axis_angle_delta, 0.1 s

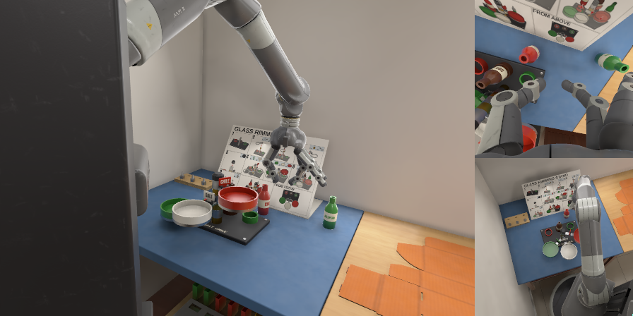R 359 -534 161, 0 0 -100, -53 -85 0, 29, tips 0 -27 176, 30 124 157, 0 25 178, -30 125 157. Base. Camera -484 -129 499, 92 -26 -29, -26 -96 5

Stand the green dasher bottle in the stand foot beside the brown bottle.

position: -1.9 -4.5 -0.1; rotation: -0.09 -0.04 1.00 2.5; gripper: 3.0; thumb: 0.0 0.0 0.0; index: 0.0 -0.1 0.0; middle: 0.0 0.0 0.0; ring: 0.0 -0.1 0.1
base: 0.0 0.0 0.0
